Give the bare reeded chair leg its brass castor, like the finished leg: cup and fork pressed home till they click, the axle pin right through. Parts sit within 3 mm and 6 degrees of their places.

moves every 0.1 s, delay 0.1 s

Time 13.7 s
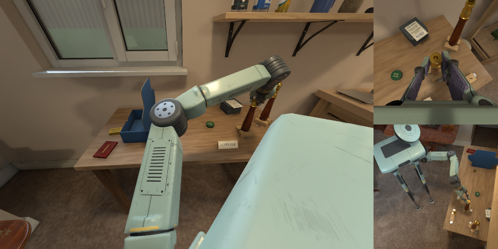C538 R589569391530572563590500457031e489551325

hold
hold
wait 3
R497493493500500500507
R495486484500499500500
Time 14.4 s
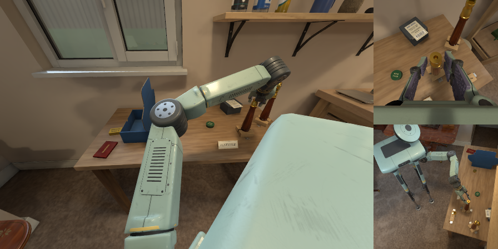C538 R589569391529572562590501457039e488551324

R499490477500497500500
R506503475500494500500
R515520478501491501500e516503501
R521532479501489501500
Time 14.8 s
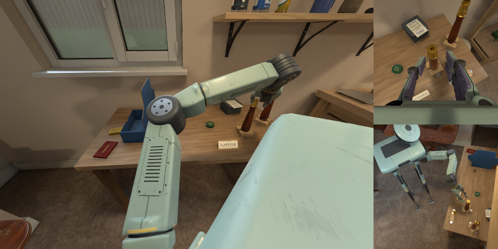C538 R589567381525572565593501463046e490549324

R525538479501488500500
R525537480502488500500
R526538478503487500500
R525535477503487499500
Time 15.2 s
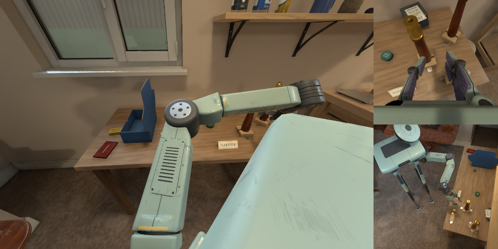C538 R600584372513570570598502480046e505553324

R526535476504487499500
R525533476505487499500
R520526479504489499500
R514518485503492499500
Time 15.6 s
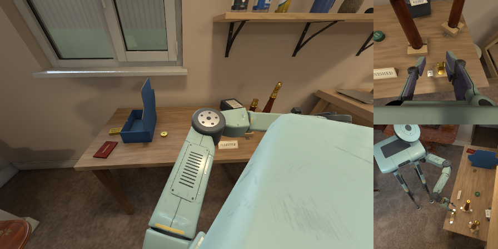C538 R611598362499565576600501500046e522559320

R508510492
R503504497
R500500500500500500500
hold
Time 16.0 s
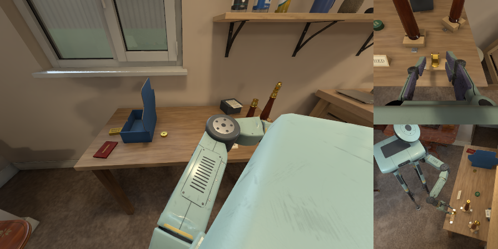C538 R614602359496563577600500506046e526561318

R500500500
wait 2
R500507505
R499514509
R498518513
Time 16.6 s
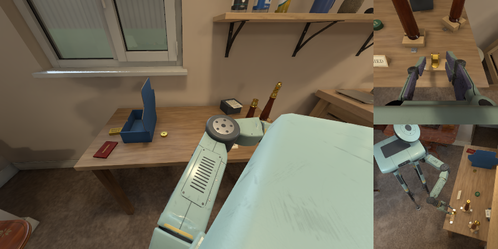C538 R614605361496564577600500506046e526562319

R499518513
R499516511
R499512508
R500506504
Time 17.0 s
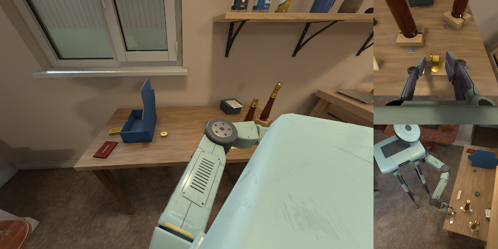C538 R613612366495564577600500506046e526566320

hold
R500500500
hold
R500500500500500500460
R500500500500500500460
R500500500500500500460
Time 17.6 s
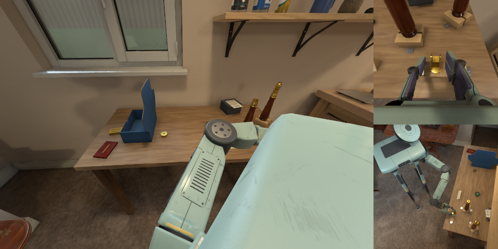C538 R613612366496564577600500506043e526566320

R500500500500500500460
hold
hold
hold
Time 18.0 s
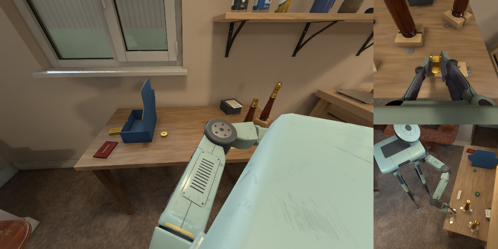C538 R613612366496564577600500506023e526566320

hold
hold
hold
hold
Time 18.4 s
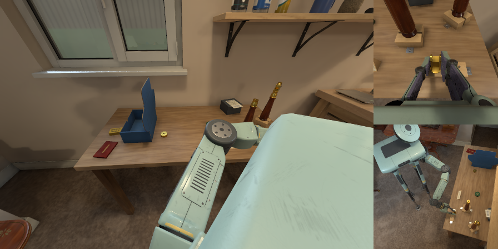C538 R613612366496564577600500506022e526566320

hold
R500490500
R500480500
R499470501
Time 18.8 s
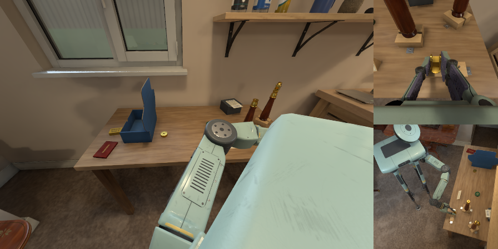C538 R613609366496563577600500506022e525564319

R497464502
R491457505
R485453508
R481452511
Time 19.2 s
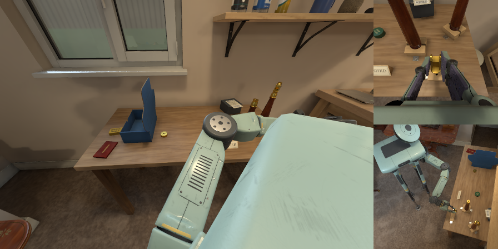C538 R610593368496564577600500506022e522555319

R478452513501500500500
R477455513
R477454514500500500500
R478455513
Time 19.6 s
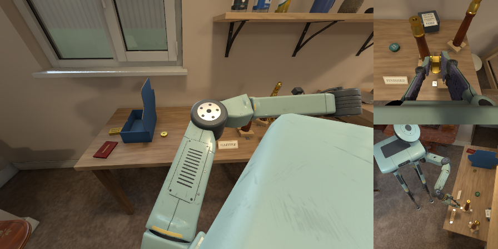C538 R601572373496563577600500505022e513546319

R479455513499500500500
R482463511
R487474508
R493485505
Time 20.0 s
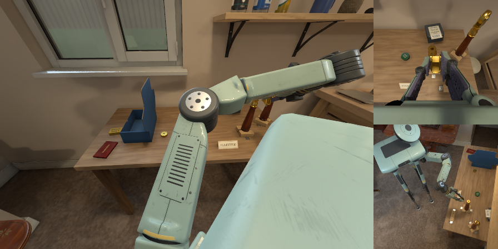C538 R592555378496565576600500505022e508539317

hold
R500500499
hold
R500500500
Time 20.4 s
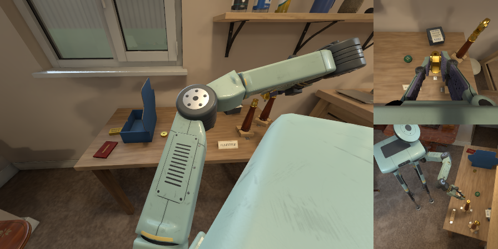C538 R591552379496564577600500505022e508538317

hold
hold
hold
R499500511
R498501522
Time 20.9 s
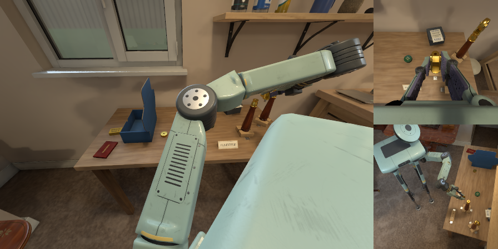C538 R591552381496564577600500505022e509538317

R497502529
R498502530
R498505525
R499509517
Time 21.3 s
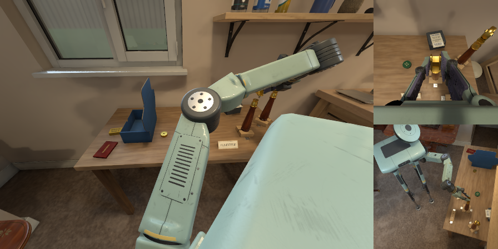C538 R590554393496565576600500505022e511541317

R500510509
R500509502
R500509500
R500509500
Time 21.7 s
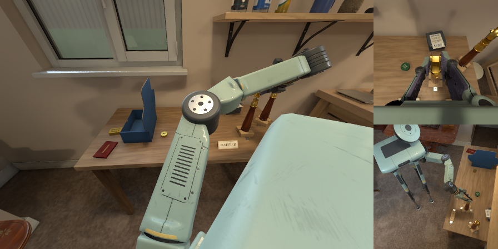C538 R590558395496564577600500505022e511543318

R500506500
hold
hold
R500504500
R500509500
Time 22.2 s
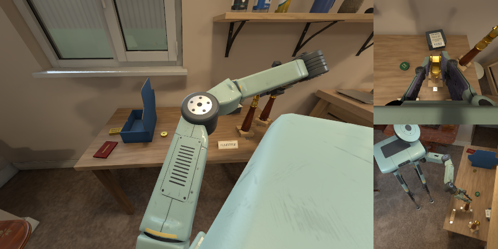C538 R590560395496564577600500505022e510544319

R500511501499500500500
R500513501497499500500
R500518501496499501500
R500522501495500501500
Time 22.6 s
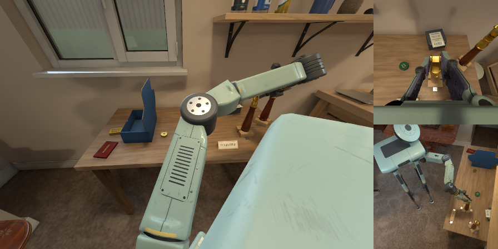C537 R590561395496564577600499506022e510545320

R500525502
R500527502
R500527502494500500500
R500526502
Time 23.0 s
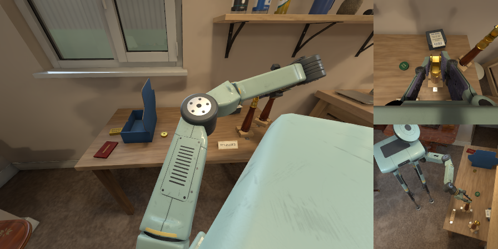C537 R590562396496563577600499506023e510545320

R500518502494500501500
R500510502496500501500
R500503501498500501500
R500497501
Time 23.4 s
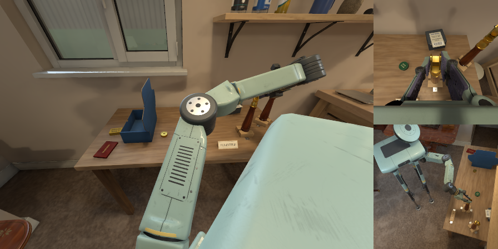C538 R590561395496563577600499505022e510545320

R500496501499500501500
hold
hold
R500498501500500500515
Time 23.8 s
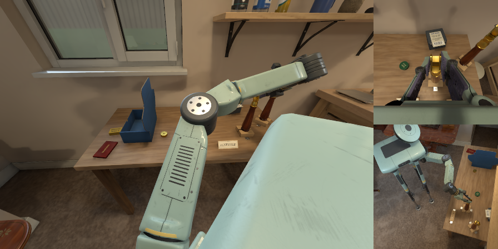C538 R590561395496564577600500505022e510544319

R500500501
hold
hold
hold
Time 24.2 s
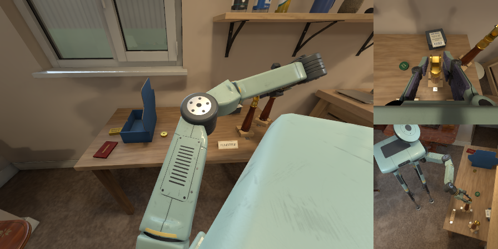C538 R590561395496564577600500505038e510544319

hold
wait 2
R499493491500499500526
R496486481
R485484476499498498500
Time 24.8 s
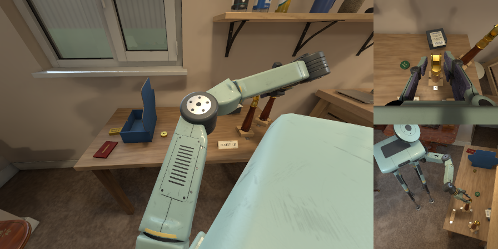C538 R589558391495564577600500506041e509542318

R471489476498495497500
R458497481498493496500
R451504487498492495500e454501505
R448511492497491495500
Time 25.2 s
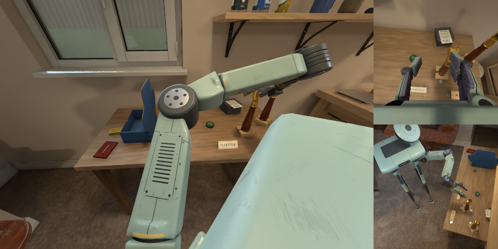C538 R573556383493566575599494515064e492539320

R447516495496491496500
R448519498495491497500
R448521500495491498500
R450523501495492498500
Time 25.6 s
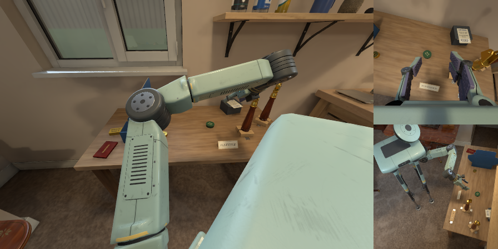C538 R550564381487570570595490528064e473543320

R451524501495492499500
R450525502495492499500
R452525503496492499500
R452526503496492500500e467517493
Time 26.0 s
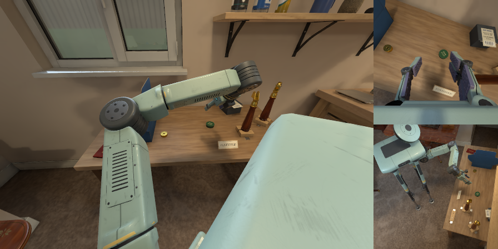C538 R529574382481575563591490539064e456549318

R452526503496492500500
R453526503496492500500
R452526503496492501500e472505486
R453526504496492501500e474498483
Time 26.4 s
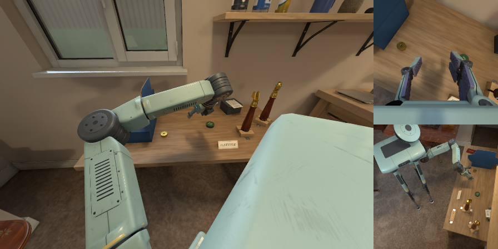C538 R508586383474578556586493550064e443554313

R453526504496492500500e475502484
R454526504496492500500
R452527504496492501500
R453528504497492502500
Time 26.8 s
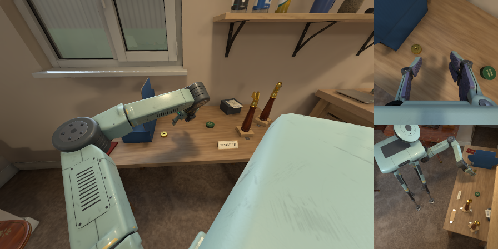C538 R487598385467581548579496561064e432558306

R456525504497493501500
R464521504498494501500
R472516503498495501500
R485509501
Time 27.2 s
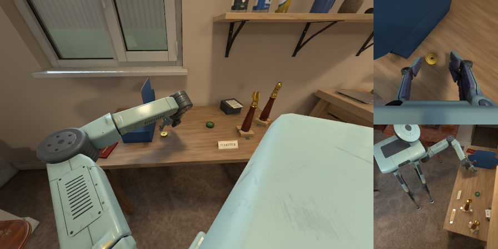C538 R471607387461582542573500568064e426562302

hold
hold
hold
hold
R499507501
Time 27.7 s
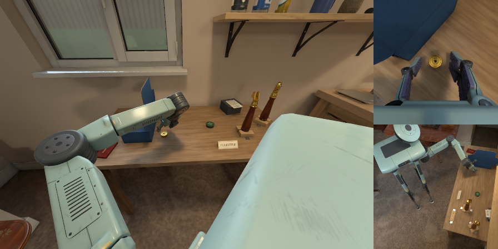C538 R470608387461582541573500568064e426562302

R498514501
R497520502
R496521504
R496517504
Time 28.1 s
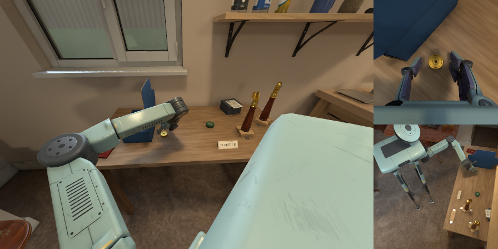C538 R468616388461582541573500568064e425566302

R497512503
hold
R500502500501501500500
hold
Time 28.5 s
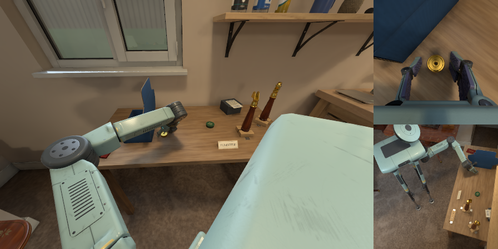C538 R468619389461582542573500568064e425568302

R500500500500500500500
hold
R500500500500500500460
R500500500500500500460
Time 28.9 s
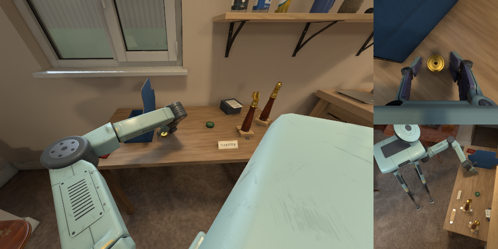C538 R468619389461582542573500568063e425568302

R500500500500500500460
R500500500500500500460
R500500500500500500460
R500500500500500500460
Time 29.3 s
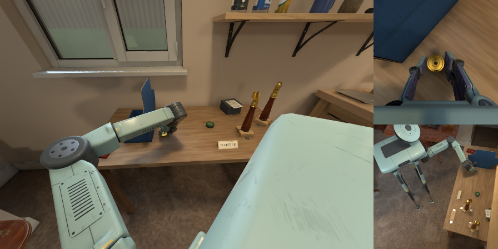C538 R468619389461582542573500568041e425568302

hold
hold
hold
hold
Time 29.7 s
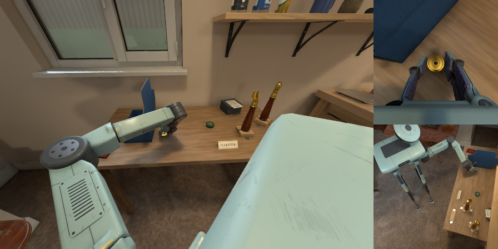C538 R468619389461582542573500568041e425568302

hold
hold
R503487500500500499500
R508473501499499497500
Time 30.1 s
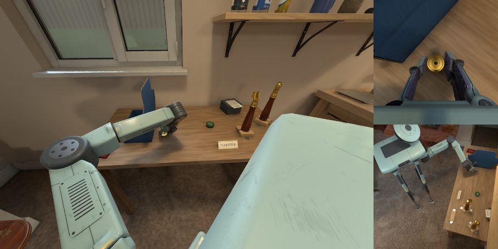C538 R468617389462582542573500568041e425567302

R519463502499497491500
R529462502498495486500
R535465502497494484500
R538470502496493484500
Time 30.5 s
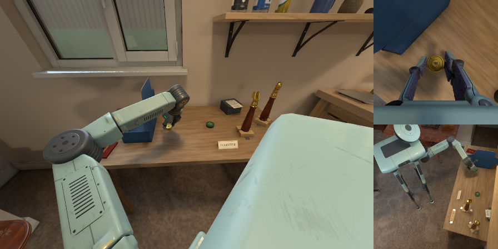C538 R480601390475590537568489573041e430562306

R537474503496493483500
R537476503496493483500
R538477502496493483500
R537477502496493484500
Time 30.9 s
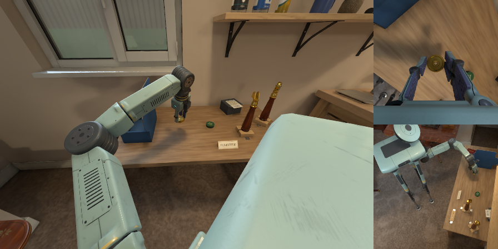C538 R496591391495596529555478581041e438561312

R538477503495493484500
R539477503494493483500
R538478503495493484500
R539478503495493484500e523501512
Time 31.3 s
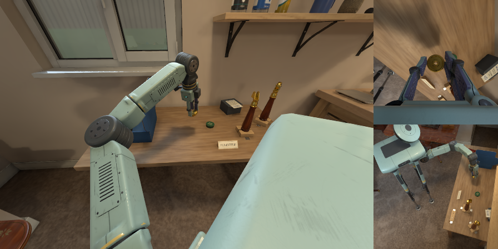C538 R513581392516596521540474588041e448560317

R541477503494493484500
R540478504493493484500
R541478504494493484500
R542478504494493484500
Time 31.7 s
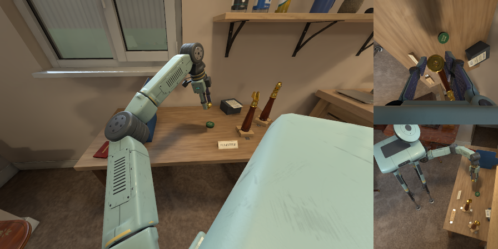C538 R531571393538592514524476594041e460559322

R542479504493494484500
R543479504493494484500
R545479505493493483500
R546479505493494483500
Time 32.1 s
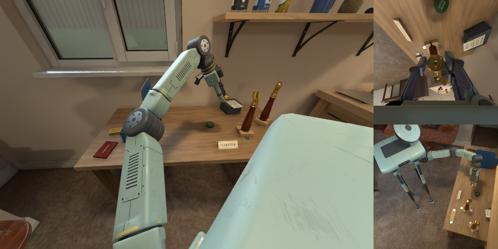C538 R550561395558581509509483598041e472558325

R546480505493494484500
R547481505493494484500
R548483505493495484500
R548487505493496485500
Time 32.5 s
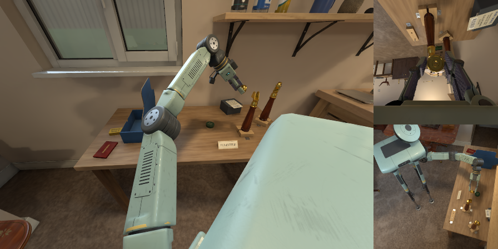C538 R571553397575566506498494600041e485558327

R541494505494496489500
R531500503496497493500
R516502502
R504501501500500499500
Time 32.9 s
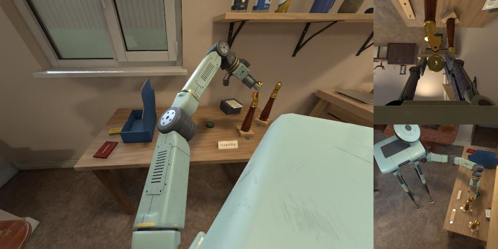C538 R585552399582557505494501600041e494559326

hold
hold
hold
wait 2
R499503499501500499500
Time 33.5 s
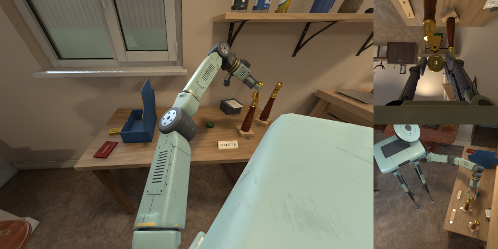C538 R585552399582557504494501600041e494559326

R499507498
R499510499
R500511500
R500511500
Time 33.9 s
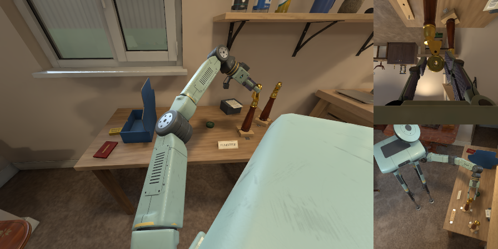C538 R585556398582556505494500600041e491563328

R499513500e496514502
R499512500
R500510500
hold
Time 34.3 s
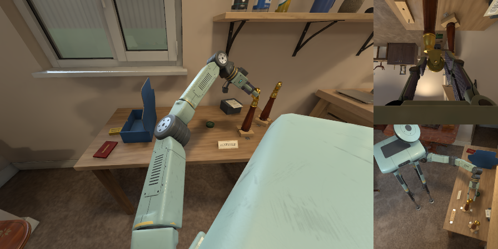C538 R585561398583556505494500600041e490567328

R500501499
hold
R500500500
R500500500500500500515
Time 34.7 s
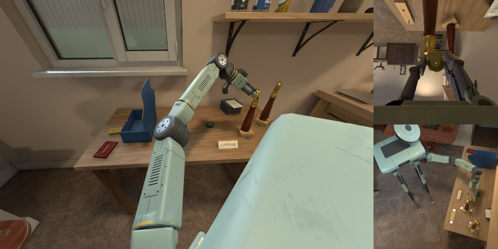C538 R585562398582556505494500600041e489568328

hold
hold
hold
hold
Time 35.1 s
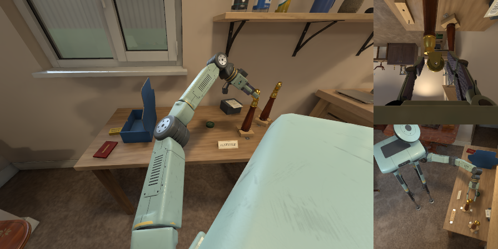C538 R585561398582556505494500600056e489568328

hold
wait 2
R490493499
R481487498
R478489491501501501500
